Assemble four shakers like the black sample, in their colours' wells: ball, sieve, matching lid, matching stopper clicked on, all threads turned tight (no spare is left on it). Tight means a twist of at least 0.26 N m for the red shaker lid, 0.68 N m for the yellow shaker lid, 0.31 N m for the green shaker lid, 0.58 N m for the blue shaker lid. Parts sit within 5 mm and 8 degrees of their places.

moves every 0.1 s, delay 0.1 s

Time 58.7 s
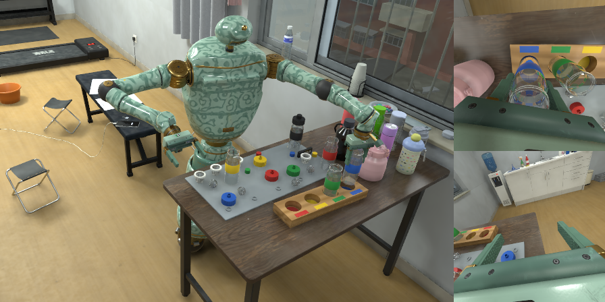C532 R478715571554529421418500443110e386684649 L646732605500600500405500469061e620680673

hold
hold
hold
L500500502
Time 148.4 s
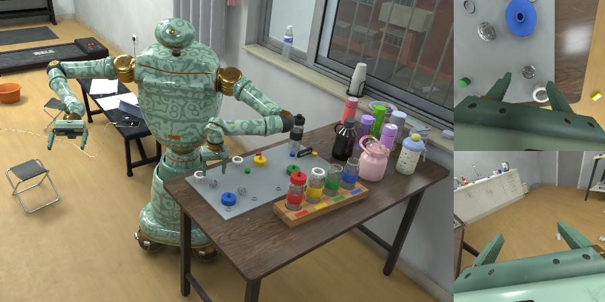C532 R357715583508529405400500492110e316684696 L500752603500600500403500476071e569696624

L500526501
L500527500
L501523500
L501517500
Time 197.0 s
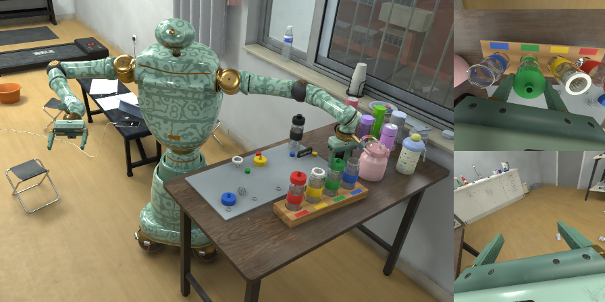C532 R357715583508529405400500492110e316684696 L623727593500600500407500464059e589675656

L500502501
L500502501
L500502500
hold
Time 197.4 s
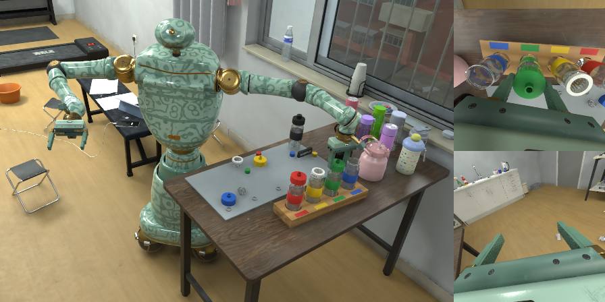C532 R357715583508529405400500492110e316684696 L623728593500600500407500464059e589675656

L500501500
hold
L500501500500501500500
L500501500500509500500
L500501500499519500500
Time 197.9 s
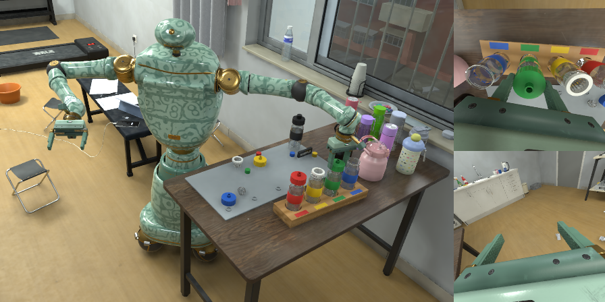C532 R357715583508529405400500492110e316684696 L623728593500600500406500465059e589675656

L500501500499530500500
L500502500499538500500
L500501499499542500500
L500501499499541500500
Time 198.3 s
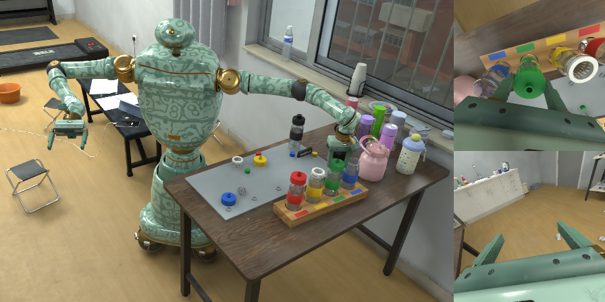C532 R357715583508529405400500492110e316684696 L623728593501600500400501502059e589674657

L500501499500528500500
hold
L500501499499502501500
hold
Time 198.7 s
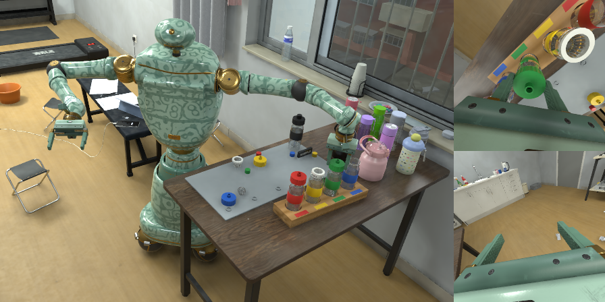C532 R357715583508529405400500492110e316684696 L623728593501600501409501541059e589675657

hold
L500501499500500501522
hold
hold
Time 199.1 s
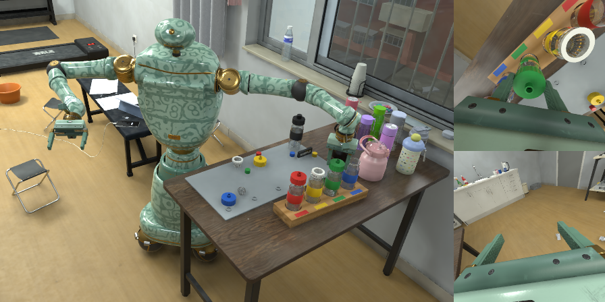C532 R357715583508529405400500492110e316684696 L623728593500600501409500541071e589675656

L500499500499500500500
hold
hold
hold
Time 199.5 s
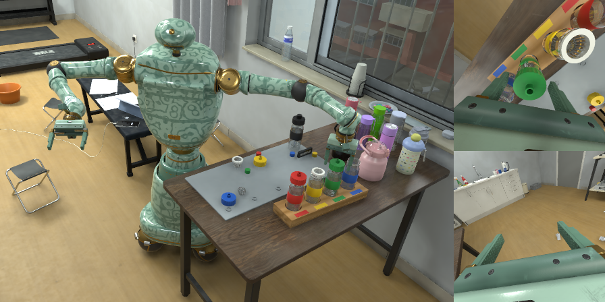C532 R357715583508529405400500492110e316684696 L623728593500600500409500541081e589675656

L500491501
L500481501
L500473501
L500471501
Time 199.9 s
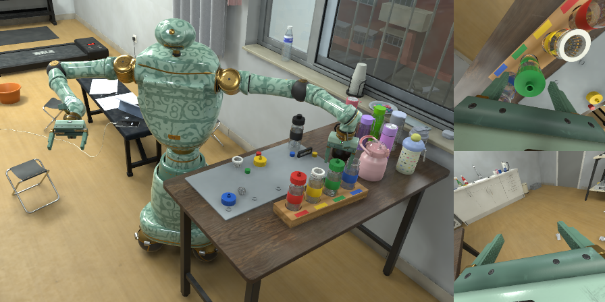C532 R357715583508529405400500492110e316684696 L623725593500600500409500541081e589675656

L500474500
L500481500
L500490500
hold
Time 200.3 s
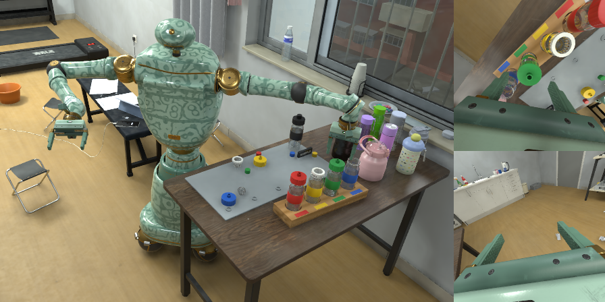C532 R357715583508529405400500492110e316684696 L623714593500600499409500540081e589677654

L500499501
hold
hold
B498502500
B495506499
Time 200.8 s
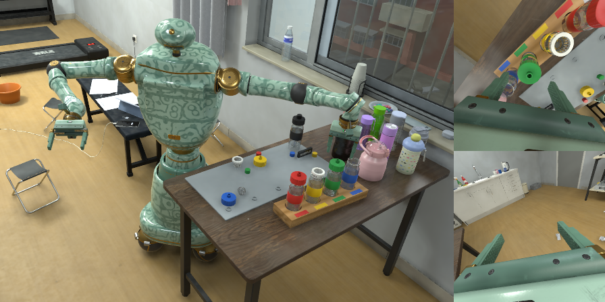C532 R357715583508529405400500492110e316684696 L623713593500600500409500540081e588677653

B491511498
B487516497
B484520496
B481524495
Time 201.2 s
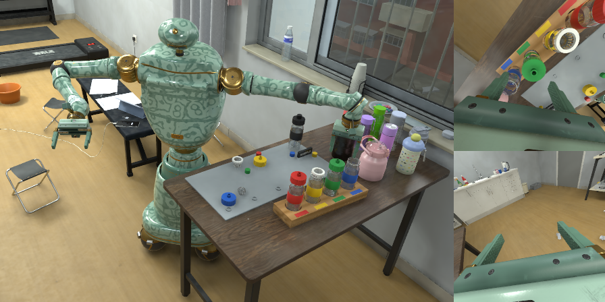C532 R361715586507529405400500492110e321684699 L627713595500600500409500541081e593677655

B477527494
B475531493
B472534493
B470536493
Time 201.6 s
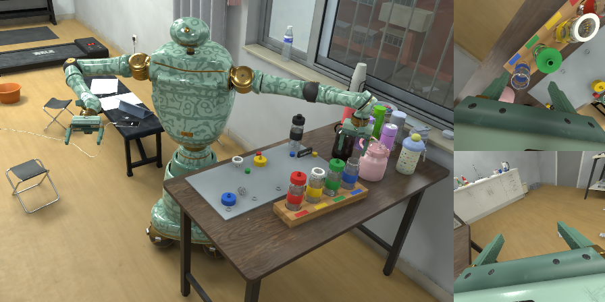C532 R371715594506529405400500494110e333684709 L638713599500600500409500542081e604677660

B469538493
B468540492
B467541492
B466542492
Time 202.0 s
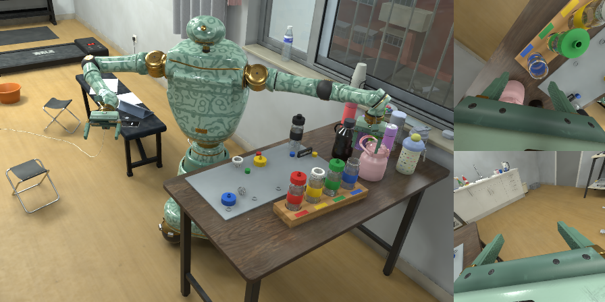C532 R386715606504529404400500496110e351684721 L653713605500600500410500544081e621677667

B466541492
B467540491
B468539492
B470537493
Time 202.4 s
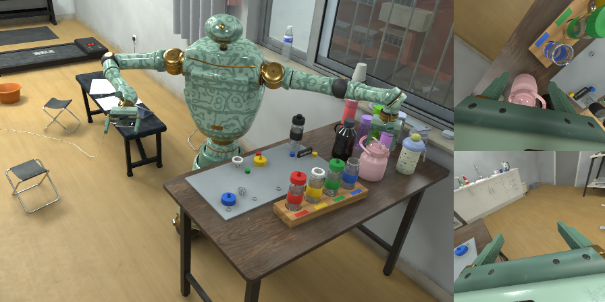C532 R405715620501529404400500499110e375684737 L672713611500600500412500547081e644677675

B472535493
B474532493
B476529494
B480524495
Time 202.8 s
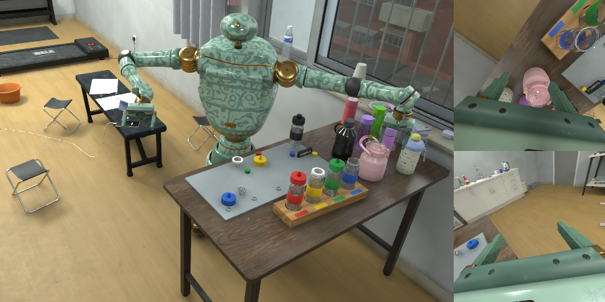C532 R418715629499529404400500501110e388684745 L685713615500600500412500548081e655677679

B483520496
B486517497
B490512498
B494508498
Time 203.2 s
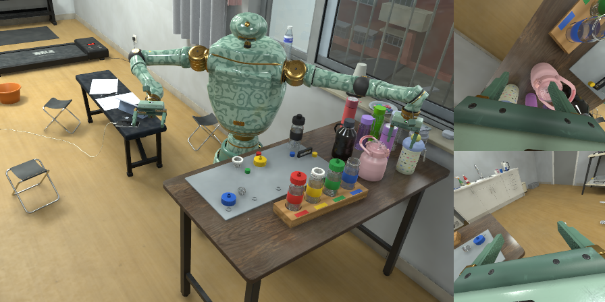C532 R427715635498529404400500502110e398684752 L694713618500600500413500549081e665677682

hold
hold
hold
hold
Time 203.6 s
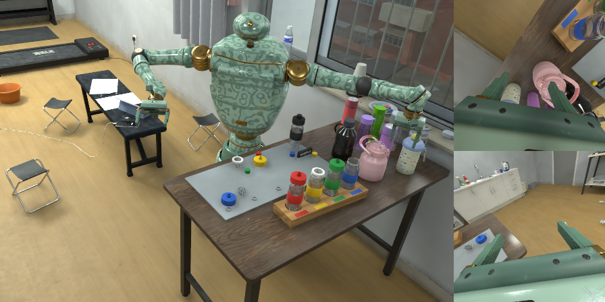C532 R429715636498529404400500502110e401684753 L695713619500600500413500550081e667677683

hold
L500495500
L500491500
L500492501
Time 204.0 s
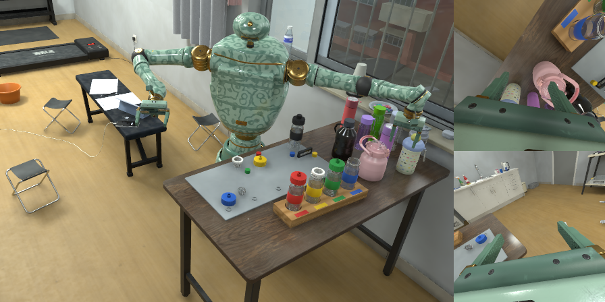C532 R429715636498529404400500502110e401684753 L696712619500600500413500550081e667677682

hold
hold
L500500500
hold
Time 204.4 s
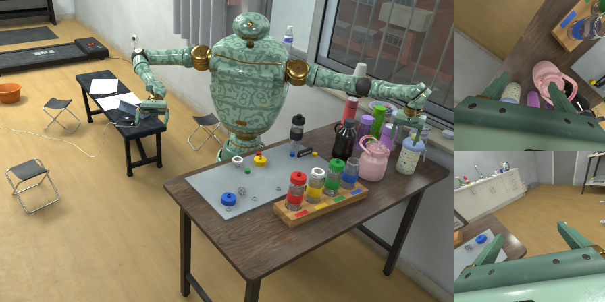C532 R429715636498529404400500502110e401684753 L696711619500600500413500550081e666678681

B499501499
B494504489
B485510474
B479515464
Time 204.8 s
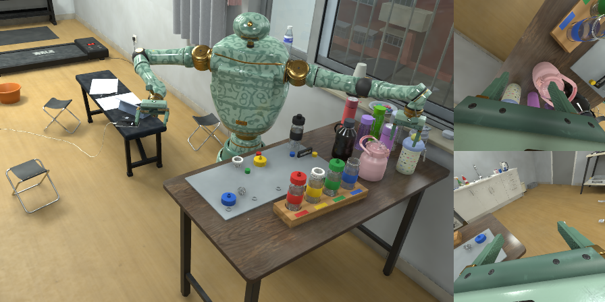C532 R428715639496530405400500504110e402684755 L694711616500600500414500552081e666678681

B479515465
B487510477
hold
hold
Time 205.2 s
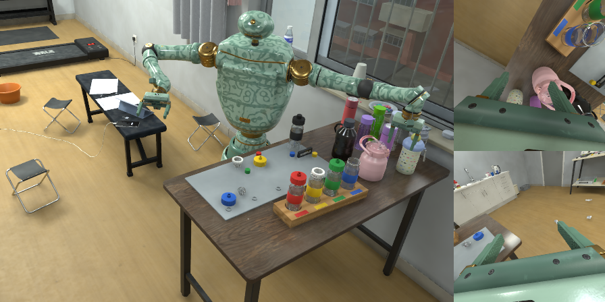C532 R427714655488529405401500512110e410684774 L690711611500600500419500558081e667678675

hold
hold
hold
hold
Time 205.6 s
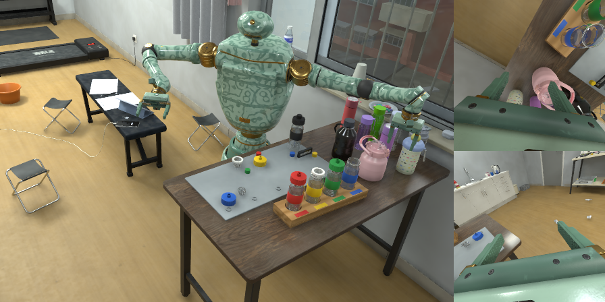C532 R426714655488529405401500512110e410684774 L690711610500600500419500558081e667678675

hold
hold
L498500501
L488501502500499500500
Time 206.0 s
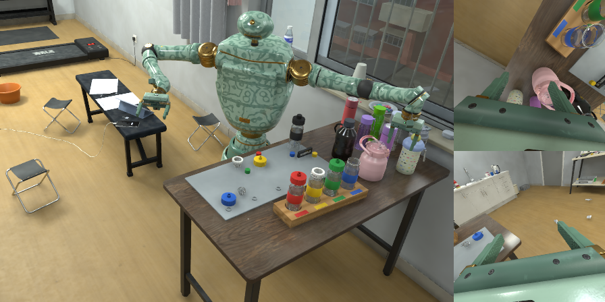C532 R426715655488529405401500512110e410684774 L689711610500600500419500558081e667678675

L476502505500498500500
L463503508500496500500
L453505510500495500500
L447507511500495501500
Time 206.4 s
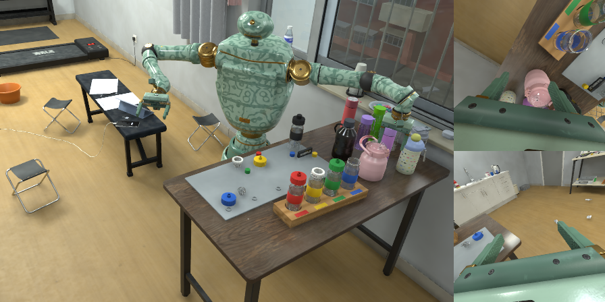C532 R426714655488529405401500513110e410684774 L678712612501600500417501555081e670671682

L445508511500495501500
L445507511500495501500e501496504
L445507511500496501500
L445507511500496501500
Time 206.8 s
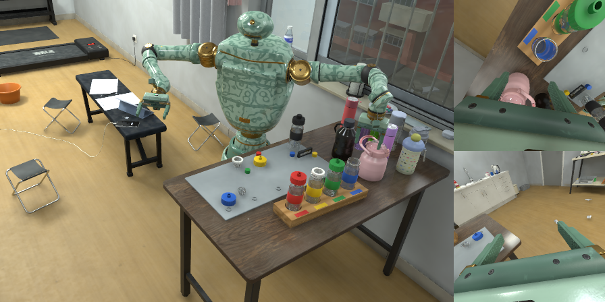C532 R426715655488529405401500513110e410684774 L653716617501600499413501548081e671665686

L444508511500495501500
L444508511500495501500
L445508511501495501500
L446508512501495501500
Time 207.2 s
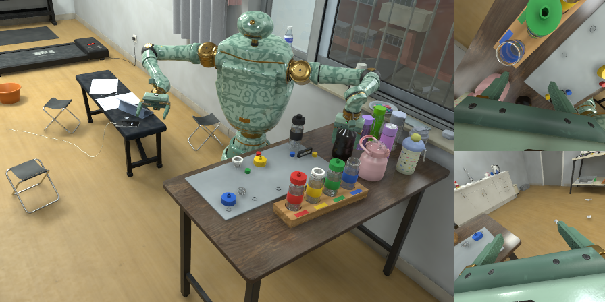C532 R426715655488529405401500513110e410684774 L632719620501600499410501543081e670668683

L446508513500495501500
L446507514500495501500
L445507515500496501500
L447507517500496500500
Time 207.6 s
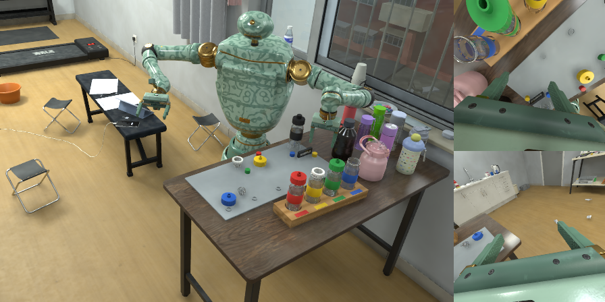C532 R426715655488529405401500513110e410684774 L610722626500600499407501536081e664686672

L448508520500495500500
L449507523500495501500
L451507526501495501500
L453508529501495501500
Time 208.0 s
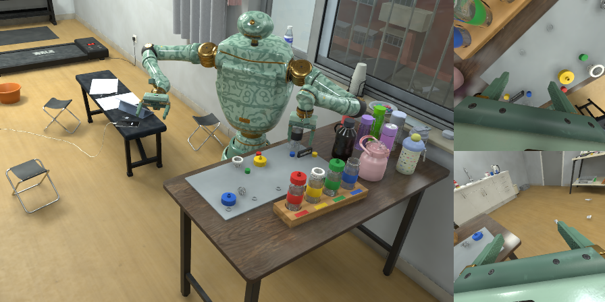C532 R426715655488529405401500513110e410684774 L586726635501600499404501529081e650694657

L455508533501495500500
L458508537500495500500
L462507541500495501500
L465509543501495501500
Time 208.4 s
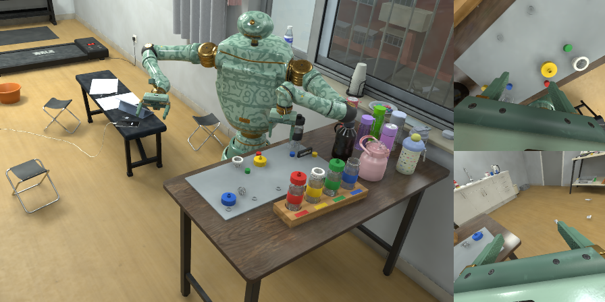C532 R426715655488529405401500513110e410684774 L568730649501600499403501523081e637695648

L468513544501495501500
L471523540501495501500
L475532535501495501500
L482541525501495501500
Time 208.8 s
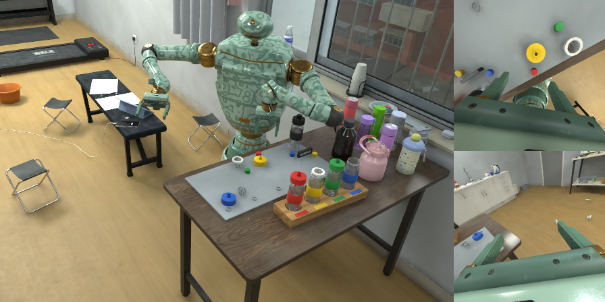C532 R426715655488529405401500513110e410684774 L557737664501600499401501517081e625697643

L489544516501495501500
L496539508e501536516
L499529504500498501500e505529515
L500516501
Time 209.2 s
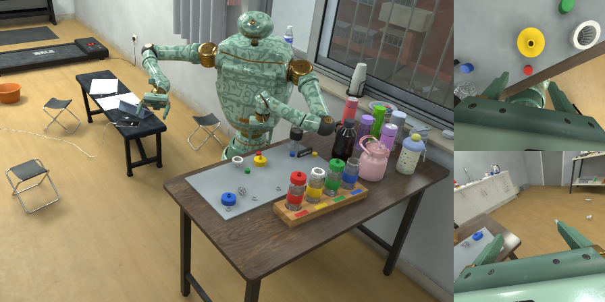C532 R426715655488529405401500512110e410684774 L553753670501600500401501512081e619711646

L501506500
L501501500
hold
L500501500501500500471
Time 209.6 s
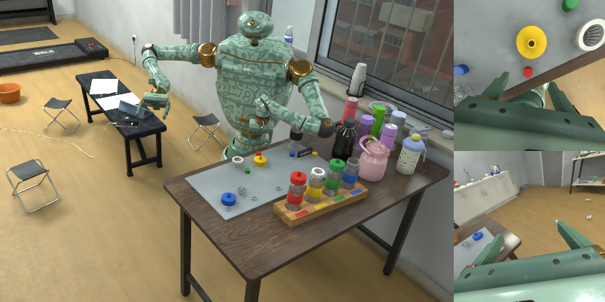C532 R426715655488529405401500512110e410684774 L553755670500600499401500511081e620715648

L502508499
L504515499
L504521499
L502523499
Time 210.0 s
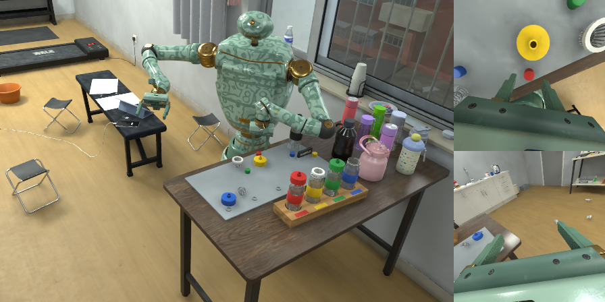C532 R426715655488529405401500512110e410684774 L554760669500600500401500511052e622717650

L501520500
L500514500e502512510
L500507500e501508507
hold
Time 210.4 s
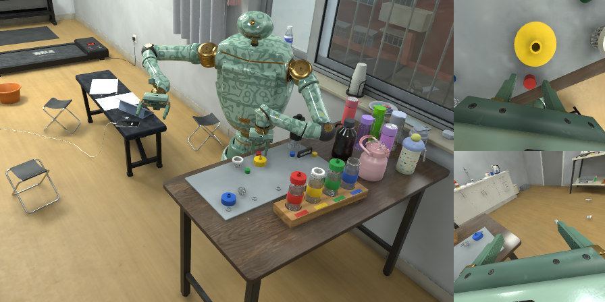C532 R426715655488529405401500512110e410684774 L554767669500600500401500511052e624724656

hold
hold
L500500501499500500460
L500500501500500500460
L500500500500500500466
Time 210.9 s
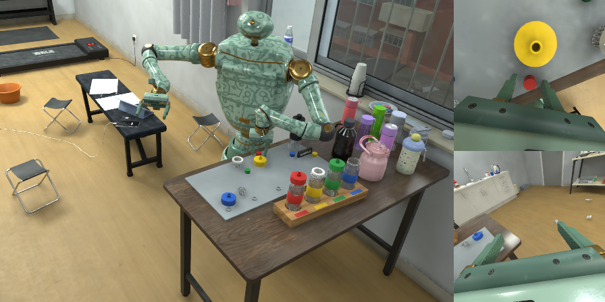C532 R426715655488529405401500512110e410684774 L554768669500600500401500511033e624724656

hold
hold
hold
L500487501
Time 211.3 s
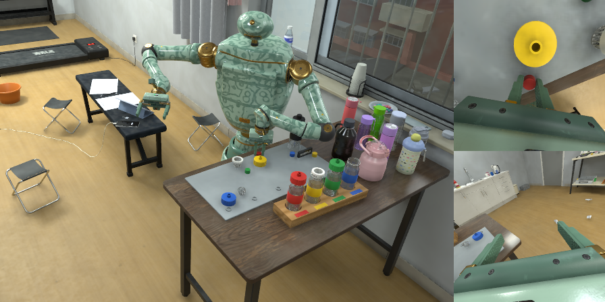C532 R426715655488529405401500512110e410684774 L554768669500600500401500511024e624724656

L500473500
L501460496
L503453491
L505451482e502460481
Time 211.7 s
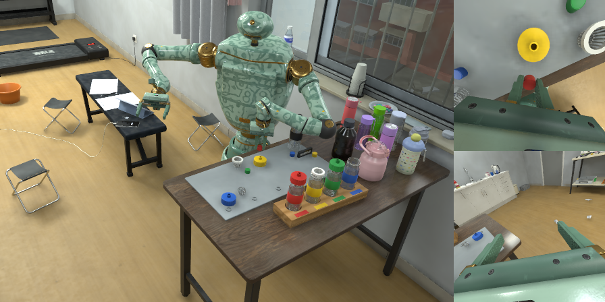C532 R426715655488529405401500513110e410684774 L554756668500600499401500511024e622717650

L507455473e508464487
L510463463e514470493
L511470456e517477498
L512477451e516484501
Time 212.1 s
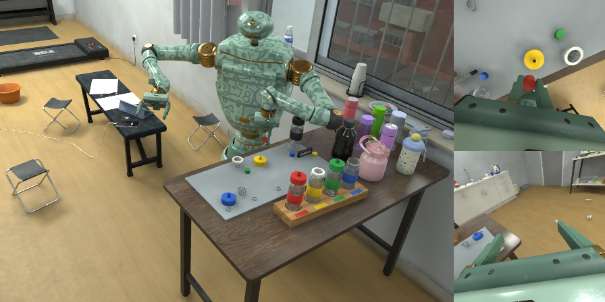C532 R426715655488529405401500512110e410684774 L558739656500600500401500511024e626702644

L513482450e513489502
L513484449e509492501
L513484449e505493500
L513485449
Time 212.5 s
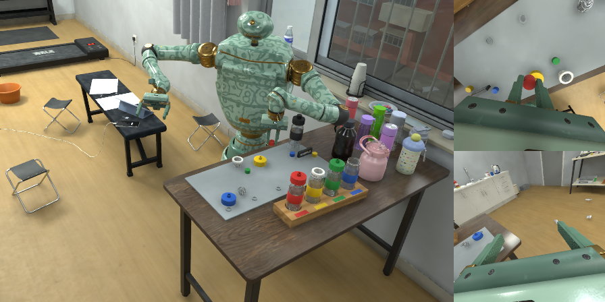C532 R426715655488529405401500512110e410684774 L563731635500600501401500511024e631696645

L513485449
L513485449
L513484448499500500500e492487494
L513485448
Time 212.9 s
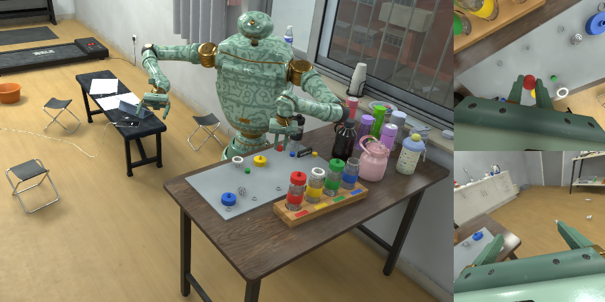C532 R426715655488529405401500513110e410684774 L569725614500600501401500511024e630693644

L513485449e485485492
L513485449
L512484448
L512485449
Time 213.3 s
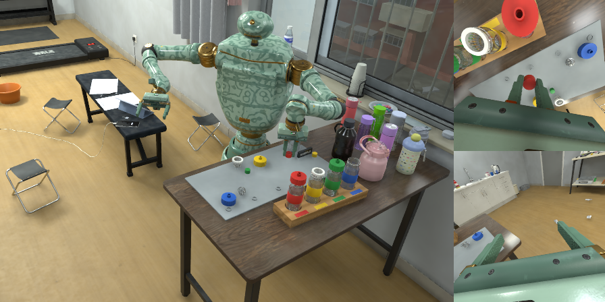C532 R426715655488529405401500513110e410684774 L574718592500600501401500511024e624687640

L512486450e462481490
L511491456
L509496462
L506507476499500499500
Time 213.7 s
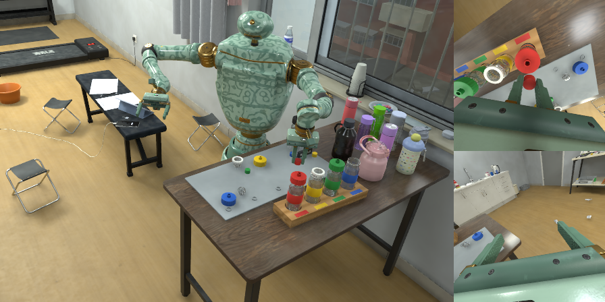C532 R426715655488529405401500513110e410684774 L580714572499600501401499511024e609679636

L502516490
L501516497
hold
hold
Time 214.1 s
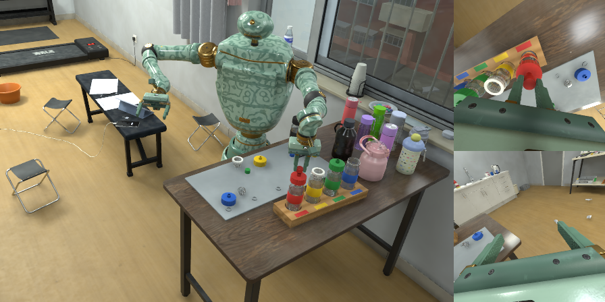C532 R426715655488529405401500512110e410684774 L581719568500600500401500511024e600677636

hold
hold
L501501500
L501503499
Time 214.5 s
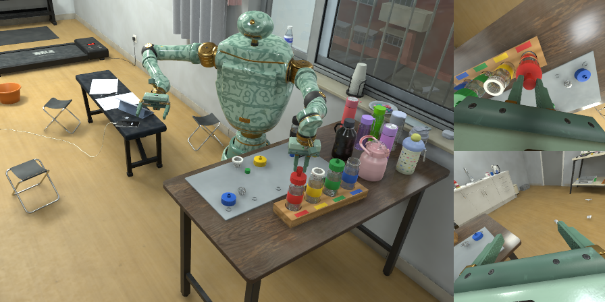C532 R426715655488529405401500512110e410684774 L581719568500600500401500511024e600678636

L501505499
L500505500
L500505500
L500505500
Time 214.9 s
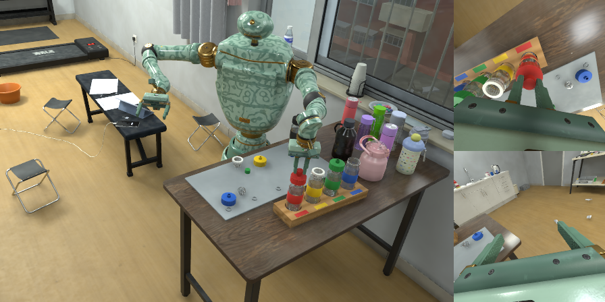C532 R426715655488529405401500512110e410684774 L581721567500600500401500511024e600678636

L500505501
L500505501
L501505500
L501507500
